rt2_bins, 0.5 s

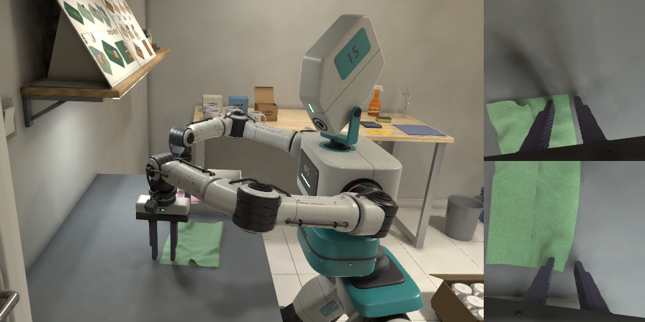R 513 -117 23, 3 12 -99, 99 -16 1, 37. L 539 96 22, 0 -7 -100, 100 -10 1, 37. Base. Camera 451 1064 632, -10 -94 -33, -99 9 5

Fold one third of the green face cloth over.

0 123 128 120 118 125 118 181 127 127 121 136 122 128 182 128 128 128
